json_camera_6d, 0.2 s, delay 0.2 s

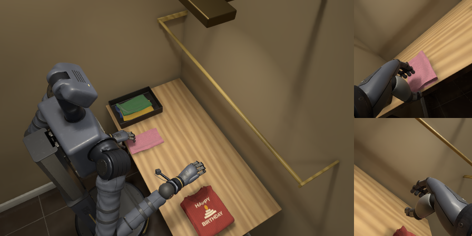R 95 265 1333, 46 13 88, 61 -77 -20, 45, tips 15 17 125, 21 76 125, 4 77 125, -13 78 122, -28 80 109. L -298 158 1615, 25 44 87, -84 54 -3, 55, tips 15 -12 124, 21 -81 125, 4 -82 125, -13 -82 122, -27 -82 111. Base. Camera 2248, 4 -59 -81
{"right": {"position": [0.095, 0.265, 1.333], "rotation": [-0.649, -0.627, 0.430, 0.609, -0.768, -0.201], "gripper": 0.045, "thumb": [0.015, 0.017, 0.125], "index": [0.021, 0.076, 0.125], "middle": [0.004, 0.077, 0.125], "ring": [-0.013, 0.078, 0.122], "little": [-0.028, 0.080, 0.109]}, "left": {"position": [-0.298, 0.158, 1.615], "rotation": [0.485, 0.718, -0.498, -0.839, 0.543, -0.035], "gripper": 0.055, "thumb": [0.015, -0.012, 0.124], "index": [0.021, -0.081, 0.125], "middle": [0.004, -0.082, 0.125], "ring": [-0.013, -0.082, 0.122], "little": [-0.027, -0.082, 0.111]}, "base": [0.000, 0.000, 0.000]}

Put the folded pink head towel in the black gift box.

{"right": {"position": [0.095, 0.265, 1.333], "rotation": [-0.649, -0.627, 0.430, 0.609, -0.767, -0.200], "gripper": 0.045, "thumb": [0.015, 0.017, 0.125], "index": [0.021, 0.076, 0.125], "middle": [0.004, 0.077, 0.125], "ring": [-0.013, 0.077, 0.122], "little": [-0.028, 0.079, 0.109]}, "left": {"position": [-0.299, 0.177, 1.640], "rotation": [0.486, 0.716, -0.502, -0.836, 0.548, -0.027], "gripper": 0.050, "thumb": [0.015, -0.014, 0.124], "index": [0.021, -0.079, 0.126], "middle": [0.004, -0.080, 0.125], "ring": [-0.013, -0.080, 0.122], "little": [-0.028, -0.083, 0.109]}, "base": [0.000, 0.000, 0.000]}
